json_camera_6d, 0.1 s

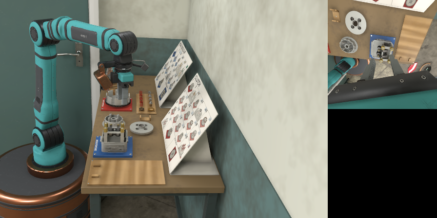R -163 -39 1328, -7 90 44, 43 42 -80, 40. Camera 776, 7 -90 -44
{"arm": {"position": [-0.163, -0.039, 1.328], "rotation": [0.899, -0.137, 0.416, 0.432, 0.422, -0.797], "gripper": 0.040}}

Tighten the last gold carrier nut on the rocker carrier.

{"arm": {"position": [-0.162, -0.043, 1.326], "rotation": [0.899, -0.137, 0.416, 0.433, 0.423, -0.796], "gripper": 0.040}}
